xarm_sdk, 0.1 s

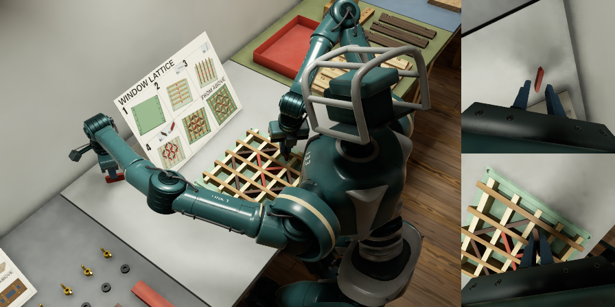R 270 -93 76, 10 -10 -99, -71 -70 0, 9. L 651 272 61, 10 -8 -99, 80 -59 13, 30. Base. Camera -211 802 1161, 41 -53 -74, -80 -60 -1
right.set_servo_cartesian([270.4, -93.4, 75.7, -179.9, -7.9, -45.7])
right.set_gripper_position(70)
left.set_servo_cartesian([650.8, 271.8, 60.9, 172.3, 0.3, 53.4])
left.set_gripper_position(232)
base.move(0.0, 0.0, 0.0)

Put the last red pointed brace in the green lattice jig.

right.set_servo_cartesian([270.4, -93.4, 75.7, -179.9, -7.9, -45.5])
right.set_gripper_position(0)
left.set_servo_cartesian([651.6, 269.0, 59.4, 172.1, 0.1, 53.5])
base.move(-0.2, 0.0, 0.0)
